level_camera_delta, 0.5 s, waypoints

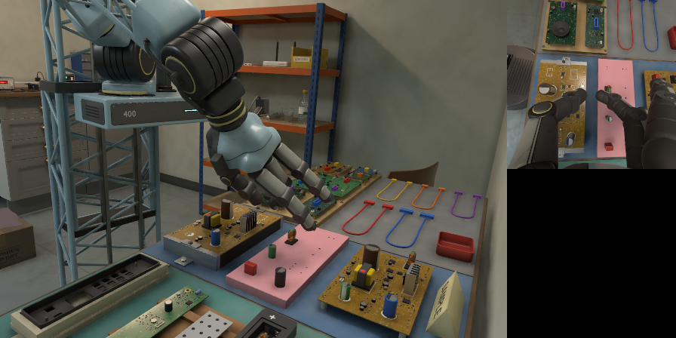R 29 220 623, 35 84 42, 82 -6 -57, 14, tips 0 -20 175, 30 107 171, 0 18 177, -30 100 173. Camera 315, 1 26 97, 100 -5 0

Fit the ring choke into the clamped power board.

R552527487494497504505t500498501i500519485m500503501r500523485
